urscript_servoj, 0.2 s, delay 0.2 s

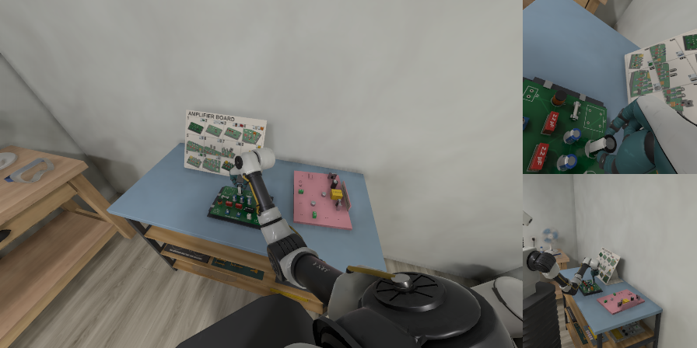R joints 34 2 87 20 -86 -27, 595 -189 67, 2 0 -100, 86 51 1, 10, tips 14 30 124, 16 64 125, 6 45 63, -10 43 56, -22 41 51. Torso joints 349. Base. Head -26 41. Camera 85 -40 636, 65 -33 -68, -44 -90 1
servoj([0.5951, 0.0338, 1.5259, 0.3468, -1.4979, -0.4690])
rq_move(229)
set_thumb([0.014, 0.030, 0.124])
set_index([0.016, 0.064, 0.125])
set_middle([0.006, 0.045, 0.063])
set_ring([-0.010, 0.043, 0.056])
set_little([-0.022, 0.041, 0.051])
set_torso([0.349])
set_base([0.000, 0.000, 0.0000])
set_head([-0.4504, 0.7201])

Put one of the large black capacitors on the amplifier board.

servoj([0.5877, 0.0338, 1.5066, 0.3481, -1.4737, -0.4771])
rq_move(255)
set_thumb([0.015, 0.045, 0.119])
set_index([0.018, 0.047, 0.119])
set_ring([-0.010, 0.042, 0.056])
set_head([-0.4476, 0.7213])
